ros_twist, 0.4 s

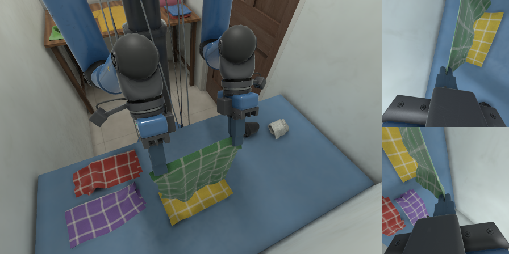R 511 -92 1071, 53 -4 -85, 85 7 53, 2. L 488 111 1047, 52 -7 -85, -85 -14 -51, 2. Base. Camera 694 -95 1444, -57 22 -79, 33 94 2

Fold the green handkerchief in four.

right_twist: {linear: {x: -0.010, y: -0.024, z: -0.010}, angular: {x: 0.16, y: 0.00, z: 0.11}}
right_gripper: {position: 0.000}
left_twist: {linear: {x: 0.001, y: -0.015, z: 0.038}, angular: {x: 0.31, y: -0.05, z: 0.02}}
left_gripper: {position: 0.000}
cmd_vel: {linear: {x: 0.000, y: 0.000}, angular: {z: 0.000}}
